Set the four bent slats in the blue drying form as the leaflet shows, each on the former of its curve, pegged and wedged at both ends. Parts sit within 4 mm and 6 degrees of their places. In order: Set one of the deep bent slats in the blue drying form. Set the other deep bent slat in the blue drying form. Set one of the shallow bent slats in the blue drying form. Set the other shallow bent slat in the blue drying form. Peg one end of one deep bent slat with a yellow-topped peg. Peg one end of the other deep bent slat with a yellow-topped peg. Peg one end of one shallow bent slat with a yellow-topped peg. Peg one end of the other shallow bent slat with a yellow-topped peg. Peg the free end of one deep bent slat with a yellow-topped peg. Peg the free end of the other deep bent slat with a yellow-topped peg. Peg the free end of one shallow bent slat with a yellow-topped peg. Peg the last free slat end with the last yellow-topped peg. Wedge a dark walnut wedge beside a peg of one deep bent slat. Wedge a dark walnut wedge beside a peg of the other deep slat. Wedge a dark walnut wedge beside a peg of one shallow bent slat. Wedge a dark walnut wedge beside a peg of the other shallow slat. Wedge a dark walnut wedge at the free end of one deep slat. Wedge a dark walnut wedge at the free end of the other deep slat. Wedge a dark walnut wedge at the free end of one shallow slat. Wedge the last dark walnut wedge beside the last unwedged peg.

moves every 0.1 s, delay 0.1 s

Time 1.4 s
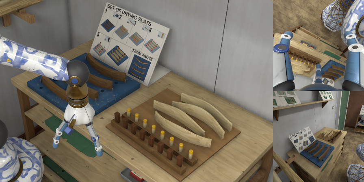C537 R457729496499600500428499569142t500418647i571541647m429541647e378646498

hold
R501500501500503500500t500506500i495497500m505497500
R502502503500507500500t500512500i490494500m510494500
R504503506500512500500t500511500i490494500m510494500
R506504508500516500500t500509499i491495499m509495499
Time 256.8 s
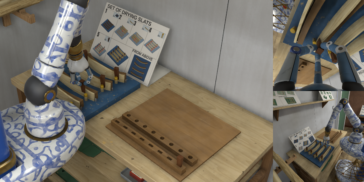C537 R442777638509599512558485580014t500488644i516506645m485506645e450648585

R509500494
R505500496
R502500499
hold
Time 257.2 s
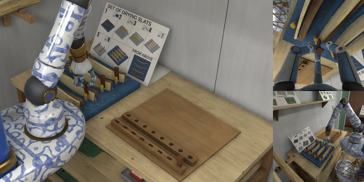C537 R446777636509599512558485580014t500488644i516506645m485506645e451648583

hold
R500500500
R500501500i492499497m508499497
Ri497500499m503500499
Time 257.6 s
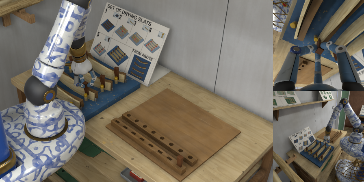C537 R446777636509599512558485580014t500488644i516506645m485506645e451648584

Rt500499500i501500500m499500500
Rt500498500i501501500m499501500
Rt500497500i501501500m499501500
Rt500497500i502502500m498501500
Rt500494501i504504500m496503500
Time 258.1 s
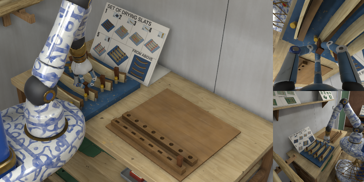C537 R446777636509599512558485580018t500487644i518506645m483507646e451648584

Rt500492502i504504501m496504501
Rt500493502i503504501m497504501
Rt500495502m498503501
R500499499t500497501m499502500
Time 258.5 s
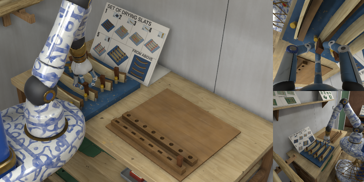C537 R446777636509599512558485580030t500478645i521511646m479510646e451648584

R500493499t500498501i500501500
R501485497
R508480490
R517481481499501500500
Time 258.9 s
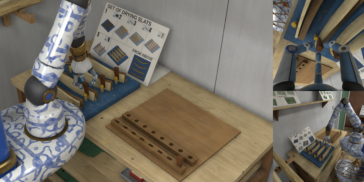C537 R446774635509599512558485580034t500475647i522512646m478512646e450646581

R528488471498501501500
R535496464498502502500e513494468
R539500461498502502500
R539500460497502502500
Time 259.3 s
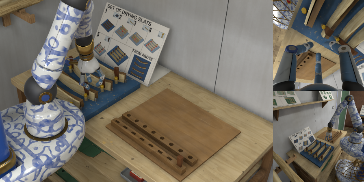C537 R454769626508599511559487579034t500475647i522512646m478512646e452642568

R539500460497502501500
R539500460497502501500
R539500460498502501500
R539499460498502501500e510503469
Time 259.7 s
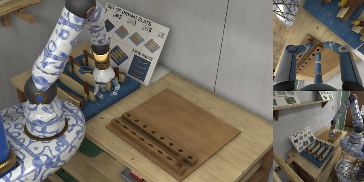C537 R472769606505600507562492578034t500475647i522512646m478512646e457641555

R539499460497502501500
R538500460497502502500
R538500460497502501500
R539500460497502501500
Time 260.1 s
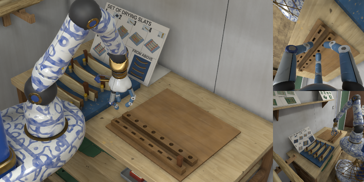C537 R486769591503600504564495576034t500475647i522512646m478512646e461643542

R539499460497502501500
R538500460498502501500e510511474
R538500460498502501500e511513475
R538500460497502501500e511513478
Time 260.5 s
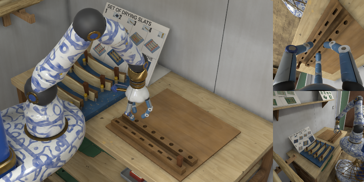C537 R503769572499600501567500575034t500475647i522512646m478512646e465647531

R538500460497502501500
R538500460497503501500
R538500460497502501500
R538500460497502501500
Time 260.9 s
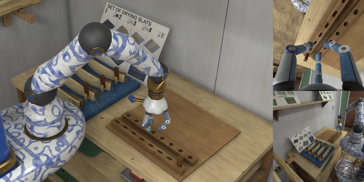C537 R519769555496600498569504572034t500475647i522512646m478512646e470653522

R538500460498502501500e514521484
R537503461498502501500e516523485
R531516468498502501500e519526489
R522528478498501501500e520527494
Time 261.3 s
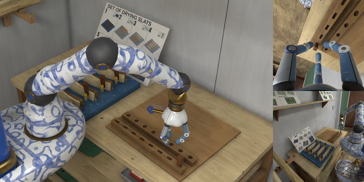C537 R533770540494600496570507571034t500475647i522512646m478512646e476662515

R512529489e515522498
R504522497499500499500e509513500
R500511501
R500504501
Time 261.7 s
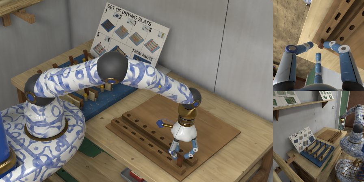C537 R541780531492599494571510570034t500475647i522512646m478512646e483671513

hold
hold
hold
R500505500
R500511500
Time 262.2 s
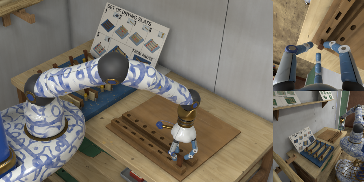C537 R541782531493600494571510570034t500475647i522512646m478512646e483672514

R500513501
R500512501501500500500
R500507500
hold
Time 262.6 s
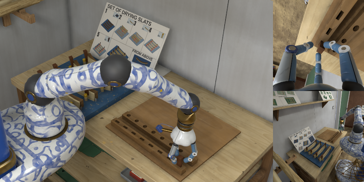C537 R541786532493600494571509570034t500475647i522512646m478512646e485674514

R500500500
Rt500503500i498499500m502499500
Rt500509500i493496500m507496500
Rt500507500i494497500m506497500
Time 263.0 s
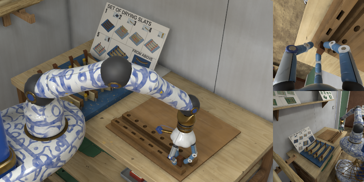C537 R541787532493600494571509570032t500477647i521512646m479512646e485675513

Rt500504498i495497498m505497498
Rt500502500i499500500m501500500
Rt500501500i498499500m502500500
Rt500504499i494497498m506497498
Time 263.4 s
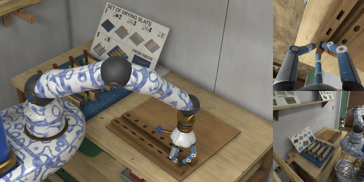C537 R541787532493600494571509570021t500483646i517509646m483509646e485675513

Rt500507497i490495495m510495495
Rt500507496i489494494m511494494
Rt500505498
Rt500503499i490497496
hold
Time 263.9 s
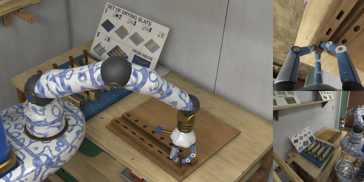C537 R541787532493600494571509570014t500488644i516506645m484506645e485675513

R500498500
R500491500
R500481500
R499465500
R496455503m511497496
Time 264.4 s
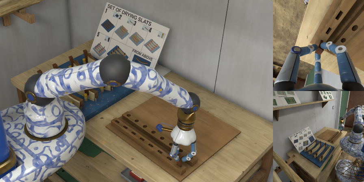C537 R541783532493600494571509570014t500488644i516506645m484506645e483673514

R484460514e479472504
R471473526501499500500e478472506
R462487534501498499500i489497496e479473510
R458496537501498499500
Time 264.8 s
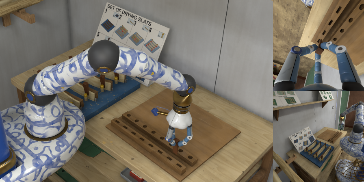C537 R537769536493600495571508570014t500488644i516506645m484506646e475661516

R456500538501498500500
R456500539502498500500i489498495
R456500539502498500500
R456500539502498500500e486485517
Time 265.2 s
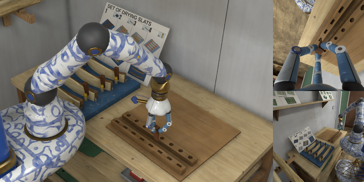C537 R519767551496600496569506572014t500488644i516506646m484506646e467651523

R456500539502498500500m511498495e487487518
R456500539502498500500e487488520
R456500539502498500500e487489522
R456500539502498499500t500502499e488490522
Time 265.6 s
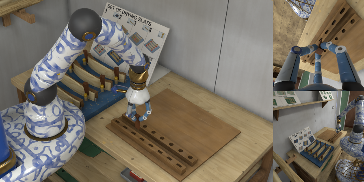C537 R501767567497600497567504574014t500489644i515506646m484507646e461644532

R456500539502498499500
R456500539502498500500
R456500539502498500500
R456500538502498500500
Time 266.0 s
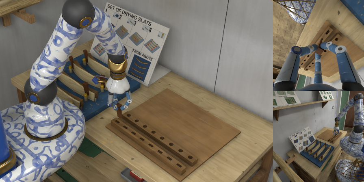C537 R483767584499600499565501576014t500489644i515506646m484507646e456640542

R454500536502498500500
R453500536502498500500e492499523
R452500534502498500500e492500523
R451500532e491500525
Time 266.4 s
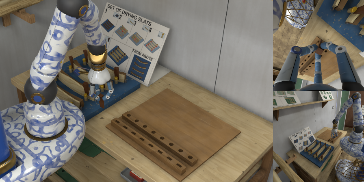C537 R462767601501600501563498578014t500489644i515506646m484507646e450638553

R449500530502498500500e490500526
R447500528502498500500e489501526
R447501526502498500500e489503526
R451502524
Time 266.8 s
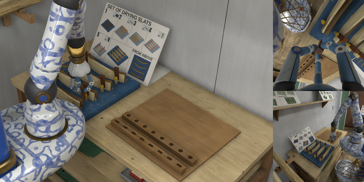C537 R444766612503600503561496579014t500489644i515506646m484507646e446638564

R464506518501499501500
R479509510501499501500
R491507504i488498495
R497502502m512498495
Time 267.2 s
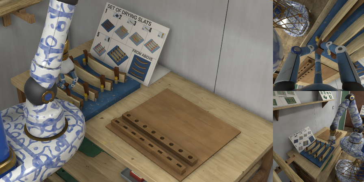C537 R426769621503600504560495580014t500489644i515506646m484507646e443640574

hold
hold
hold
R501504502499499501500
